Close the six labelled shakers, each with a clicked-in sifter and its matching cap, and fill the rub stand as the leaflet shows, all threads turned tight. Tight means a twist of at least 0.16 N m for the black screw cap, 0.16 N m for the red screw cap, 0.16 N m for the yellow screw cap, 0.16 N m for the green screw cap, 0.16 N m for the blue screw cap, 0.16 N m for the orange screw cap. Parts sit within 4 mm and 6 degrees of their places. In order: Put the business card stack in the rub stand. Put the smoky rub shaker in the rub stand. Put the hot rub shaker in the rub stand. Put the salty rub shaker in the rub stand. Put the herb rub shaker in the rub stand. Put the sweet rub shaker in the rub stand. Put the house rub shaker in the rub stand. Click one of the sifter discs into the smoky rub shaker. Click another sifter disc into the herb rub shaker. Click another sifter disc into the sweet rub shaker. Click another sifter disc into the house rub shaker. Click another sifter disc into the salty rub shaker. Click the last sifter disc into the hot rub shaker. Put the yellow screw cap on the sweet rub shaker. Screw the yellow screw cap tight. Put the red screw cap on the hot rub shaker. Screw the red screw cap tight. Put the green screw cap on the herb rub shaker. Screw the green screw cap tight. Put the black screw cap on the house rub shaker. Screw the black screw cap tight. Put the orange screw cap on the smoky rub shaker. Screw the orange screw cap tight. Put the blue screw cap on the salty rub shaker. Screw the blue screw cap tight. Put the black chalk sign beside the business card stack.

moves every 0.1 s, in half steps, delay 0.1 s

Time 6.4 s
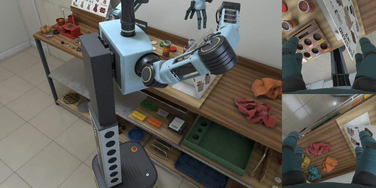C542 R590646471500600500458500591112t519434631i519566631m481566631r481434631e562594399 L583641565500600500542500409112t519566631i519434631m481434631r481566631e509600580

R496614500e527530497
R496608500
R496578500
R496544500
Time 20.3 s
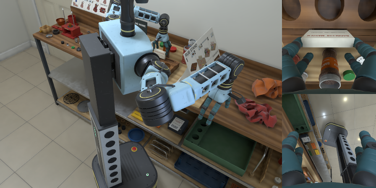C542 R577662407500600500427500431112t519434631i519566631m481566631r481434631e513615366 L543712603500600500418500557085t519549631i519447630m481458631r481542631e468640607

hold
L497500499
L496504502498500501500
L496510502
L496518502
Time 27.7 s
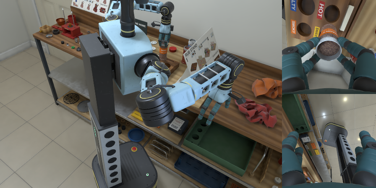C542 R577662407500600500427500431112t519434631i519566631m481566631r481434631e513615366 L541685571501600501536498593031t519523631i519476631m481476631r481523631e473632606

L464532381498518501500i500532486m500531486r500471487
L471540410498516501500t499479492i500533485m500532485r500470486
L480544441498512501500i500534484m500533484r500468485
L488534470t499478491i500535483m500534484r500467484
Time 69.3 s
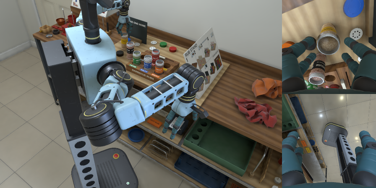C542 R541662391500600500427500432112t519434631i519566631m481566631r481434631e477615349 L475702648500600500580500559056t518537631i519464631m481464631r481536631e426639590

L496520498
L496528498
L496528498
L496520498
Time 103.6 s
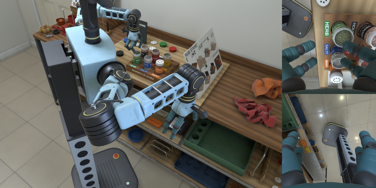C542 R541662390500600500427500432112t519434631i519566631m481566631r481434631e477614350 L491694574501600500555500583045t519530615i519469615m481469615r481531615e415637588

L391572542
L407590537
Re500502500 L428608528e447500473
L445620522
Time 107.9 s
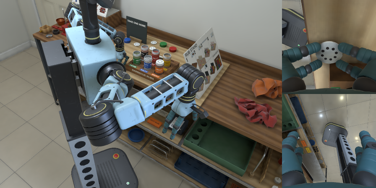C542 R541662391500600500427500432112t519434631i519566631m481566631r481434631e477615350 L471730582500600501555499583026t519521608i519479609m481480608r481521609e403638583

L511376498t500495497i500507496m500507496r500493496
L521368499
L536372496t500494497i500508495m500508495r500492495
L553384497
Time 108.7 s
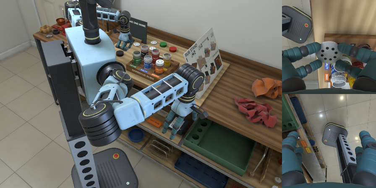C542 R541662390500600500427500432112t519434631i519566631m481566631r481434631e477615350 L485698581500600501555500583026t519521608i519479609m481480608r481520608e411638587

L591518493e595510524
L559532495e563508512
L528528496e532506505
Le511502502
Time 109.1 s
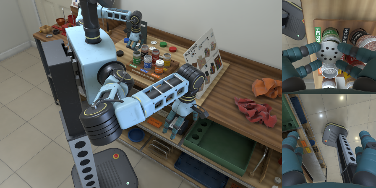C542 R542662391500600500427500432112t519434631i519566631m481566631r481434631e477614350 L499701580499600500555500583026t519521608i519479609m481480608r481520608e424639589

L502506499
hold
hold
hold
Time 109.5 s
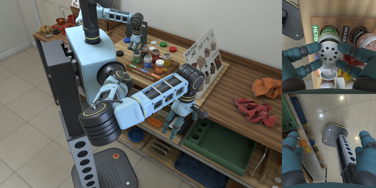C542 R541662390500600500427500432112t519434631i519566631m481566631r481434631e477615350 L500702580500600500555500583026t519521608i519479609m481480608r481520608e424639590

L498508501
L498516501
L498524501
L497524499
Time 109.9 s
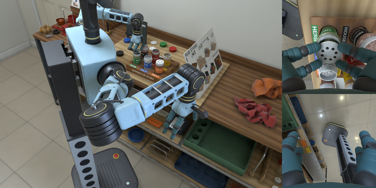C542 R541662390500600500427500432112t519434631i519566631m481566631r481434631e477615350 L500704580500600501555500583026t519521608i519479609m481480608r481520608e425640590

L497518499
Lm500508496r500492496
Lt500497498i500505497m500505497r500495497
Lt500501500i500500499m500499500r500501500
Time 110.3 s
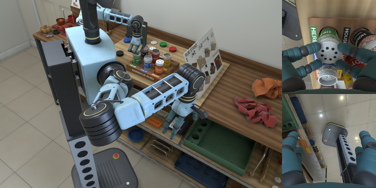C542 R541662390500600500427500432112t519434631i519566631m481566631r481434631e477615350 L500706580500600501555500583026t519521608i519479609m481480608r481520608e425640590

Lt500504501i500496501m500496501r500505501
Li500495501m500495501
Lt500505502i500495502m500494502r500506502
Lt500502501i500495502m500495502r500503501
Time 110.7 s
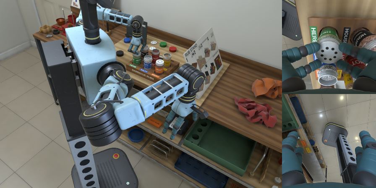C542 R541662390500600500427500432112t519434631i519566631m481566631r481434631e477615350 L500706580500600501555500583031t519524609i519477608m481477608r481524609e425640590

Lm500495502
Li500496502m500496502
L497494499m500496502
L497488499t500495499i500504501m500504501r500495499
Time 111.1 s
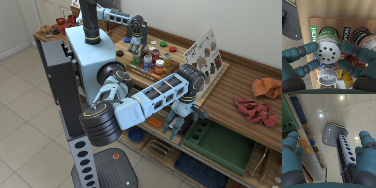C542 R541662390500600500427500432112t519434631i519566631m481566631r481434631e477615350 L500706580500600500555500583034t519526610i519475609m481475609r481525610e425640590

L497488499t500490499i500504500m500504500r500491499
L499490498t500493499i500510499m500510499r500496499
L499494498t500495500i500506499m500506499r500495500
Lt500499500i500503499m500503499r500498500
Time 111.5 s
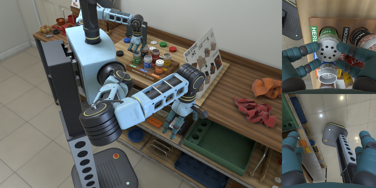C542 R541662391500600500427500432112t519434631i519566631m481566631r481434631e477615350 L500704580500600501555500583020t519518609i519481610m481481609r481520609e425640590

Lt500498499i500502498m500502498r500496499
L497500499t500499500i500502500m500502500r500497500
L497506499t500498499i500503499m500503499r500497499
L497512499t500496498i500506497m500506497r500495497
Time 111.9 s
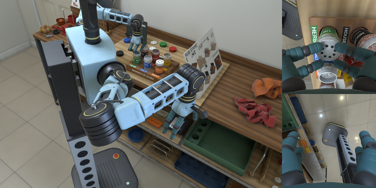C542 R542662391500600500427500432112t519434631i519566631m481566631r481434631e477615350 L500705580500600501555500583016t519516609i519483609m481484609r481516609e425640590

L497518499t500500501i500501500m500500501r500500501
L499522498t500501501i500499501m500499501r500501501
L497522499
L497526499t500503502r500503502
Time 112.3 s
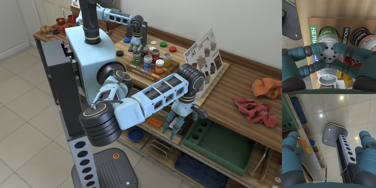C542 R541662390500600500427500432112t519434631i519566631m481566631r481434631e477615350 L500706580500600501555499583011t519514607i519486607m481486607r481514607e425640590

L498526501498500501500i500496503m500496503r500503503
L498522501t500503504m500496504
L498516501t500504504i500495504m500495504r500504504
L498512501i500495505m500495505r500504505
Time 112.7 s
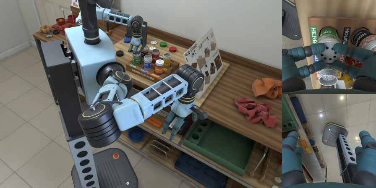C542 R541662390500600500427500432112t519434631i519566631m481566631r481434631e477615350 L500706580500600501555499583012t519514607i519486607m481486607r481514607e425640590

L498510501t500505505i500494505m500494505
Li500494505m500494505r500505505
Lt500505505i500494505m500494505r500505505
Li500494505m500494505r500505505
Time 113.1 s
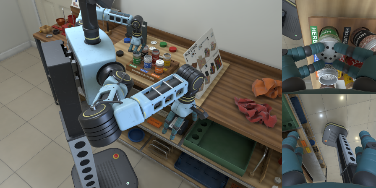C542 R541662390500600500427500432112t519434631i519566631m481566631r481434631e477615350 L500706580500600501555499583014t519515609i519485608m481485608r481515608e425640590

Lt500505504m500494505r500505505
Lt500505504m500494505
L499512503t500511503i500488504m500488504r500511504
L498492504t500522506i500477507m500476507r500523507
L497470509498506501500t499525507i500474507m500473507r500526507
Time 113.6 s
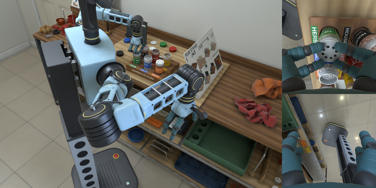C542 R541662390500600500427500432112t519434631i519566631m481566631r481434631e477615350 L500705580500600501555499583021t519519610i519482610m481482610r481517610e425640590

L490458533500532500500t500521505m500480505r500525506
L480456558500564500500t500502500i500498500m500498500r500517503
L468466583500592500500t500497498i500503498m500503498r500501499
L461478594500608500500t500496497r500496497
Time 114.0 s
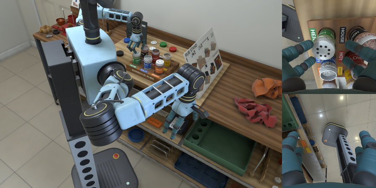C542 R542662391500600500427500432112t519434631i519566631m481566631r481434631e477615350 L498699587500600500575500566049t519533616i519467616m481467616r481536618e421639589

L463488591500616500500i500502498m500502498r500495496
L471492576500614500500
L482496550500584500500
hold
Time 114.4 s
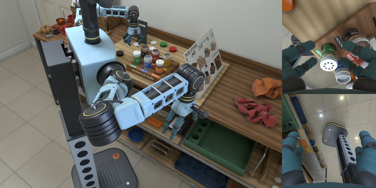C542 R541662391500600500427500432112t519434631i519566631m481566631r481434631e477615350 L493698600500600499599500513045t519530614i519470614m481470614r481530614e418638588

L495498508502520499500
hold
hold
hold
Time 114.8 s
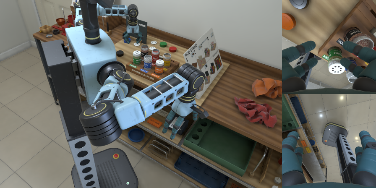C542 R541662391500600500427500432112t519434631i519566631m481566631r481434631e477615350 L492698601500600500600500504044t519530614i519470614m481470614r481530614e417638588

L497500499 B500501499
B504508492
B510520479
B517534465
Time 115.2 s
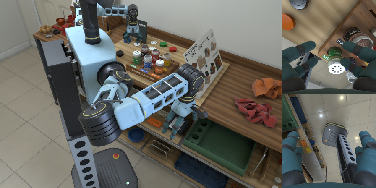C542 R540662390500600501426500433112t519434631i519566631m481566631r481434631e474615353 L494697602500600500600500503044t519530614i519470614m481470614r481530614e420638593

B522544454
B526551447
B527553445
B525550448
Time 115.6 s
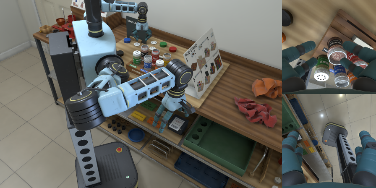C542 R530661402500600500416500445112t519434631i519566631m481566631r481434631e460615372 L517698618500600500599500487044t519530614i519470614m481470614r481530614e441638617

B521542456
B515531468
B508517483
hold
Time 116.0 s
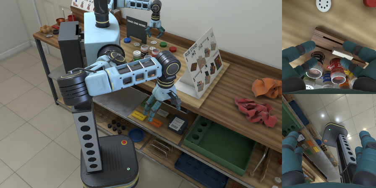C542 R525661409500600500412500453112t519434631i519566631m481566631r481434631e451615386 L533698625500600499598500478044t519530614i519470614m481470614r481530614e457638631

hold
hold
hold
hold
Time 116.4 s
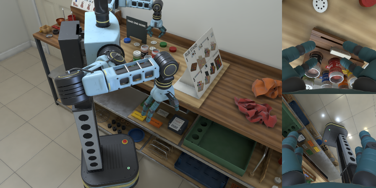C542 R524662407500600500411500454112t519434631i519566631m481566631r481434631e452615385 L533697623500600500597500478044t519530614i519470614m481470614r481530614e457638631

hold
hold
hold
L496500499
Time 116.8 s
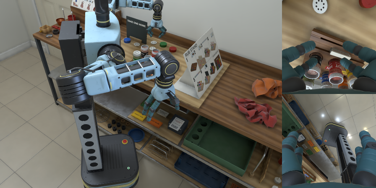C542 R525662408500600500411500454112t519434631i519566631m481566631r481434631e452615385 L533698624500600500598500478044t519530614i519470614m481470614r481530614e457638631

L495520514500494500500
L495544533500488500500
L492570554500478500500
L490588569500472500500
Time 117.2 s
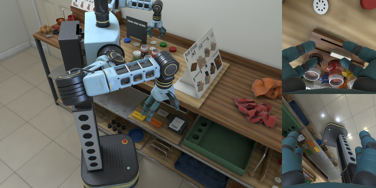C542 R524662408500600500411500454112t519434631i519566631m481566631r481434631e452615385 L533701627500600500598500481044t519530614i519470614m481470614r481530614e457639631

L488600577501468499500
L486606579501466499500
L487608574503466500500
L487604566503468500500
